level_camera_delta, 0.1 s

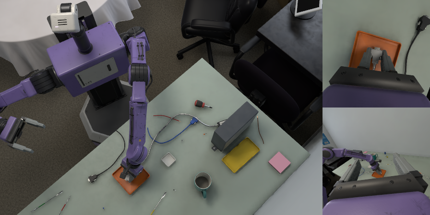R -542 1219 370, 95 7 -30, -30 -2 -95, 94. L -233 1602 287, -29 90 -34, -75 0 66, 30. Base. Camera 1632, -4 93 37, 100 5 0

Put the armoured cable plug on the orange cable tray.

R500500500 L501506500500500500470 B500500500
